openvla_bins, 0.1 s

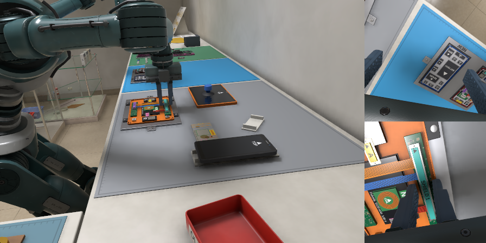R -54 -67 857, 5 90 42, 99 -10 9, 21. L -208 -348 1015, 6 91 42, -46 -35 81, 110. Base. Camera 1179, -6 -91 -42

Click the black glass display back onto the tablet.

128 125 127 128 128 128 48 128 128 128 128 128 128 255 128 128 128
